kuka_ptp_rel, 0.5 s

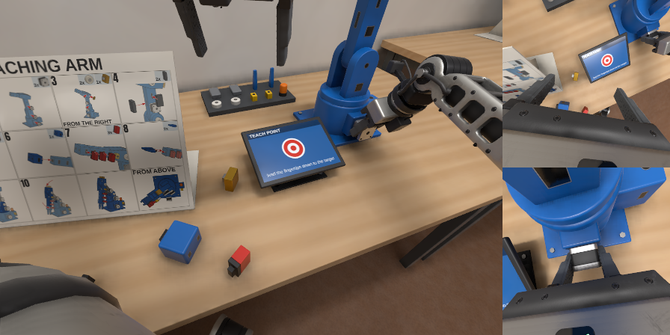R joints 77 4 -62 39 -111 67 -16, 672 -27 55, 35 35 -87, 70 -71 -1, 42. L joints 128 48 -92 110 -74 99 -110, 408 191 293, 32 4 -95, 13 -99 1, 110. Torso joints 219. Base. Head 25 45. Camera 112 34 395, 64 30 -71, 42 -91 0

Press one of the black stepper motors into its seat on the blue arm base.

R: PTP_REL {A1 -0.95, A2 2.58, A3 -0.31, A4 4.97, A5 -0.41, A6 0.74, A7 2.24}
R: GRIP(30.1)
L: PTP_REL {A1 0.19, A2 0.01, A3 0.11, A4 0.24, A5 0.12, A6 0.10, A7 0.24}
SET_base({forward 0.5, left 0.2, turn_left 0.08})
